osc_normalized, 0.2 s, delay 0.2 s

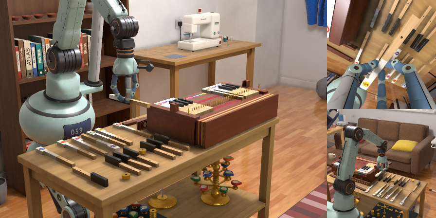R 409 -49 170, 0 -1 -100, -1 -100 1, 17, tips 0 -15 148, 13 10 146, -14 9 146. Base. Camera 1543 -1056 602, -66 69 -30, 73 69 -1

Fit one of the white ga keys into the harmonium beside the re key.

[0.052, 0.341, 0.009, 0.000, 0.000, 0.000, 0.97, 0.000, 0.000, 0.000, 0.000, 0.000, 0.000, 0.000, 0.000, 0.000, 0.000, 0.000, 0.000]
